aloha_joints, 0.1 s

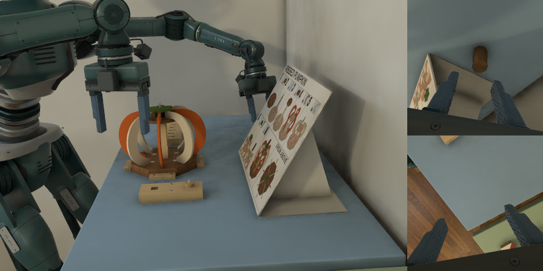R joints 96 56 -87 98 -86 97 -50, 473 -290 229, 0 0 -100, 100 4 0, 82. L joints 89 44 -106 64 -73 60 143, 608 308 94, 20 -23 -95, 78 62 1, 48. Torso joints 406. Base. Camera 911 -1013 455, -34 89 -29, 94 34 -6
[1.548, 0.768, -1.848, 1.112, -1.275, 1.041, 2.498, 0.43, 1.669, 0.979, -1.526, 1.708, -1.499, 1.688, -0.871, 0.74, 0.406, 0.000, 0.000, 0.000]

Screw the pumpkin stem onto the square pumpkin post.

[1.531, 0.759, -1.849, 1.098, -1.275, 1.021, 2.524, 0.43, 1.668, 0.978, -1.526, 1.709, -1.498, 1.688, -0.871, 0.74, 0.406, 0.000, 0.000, 0.000]
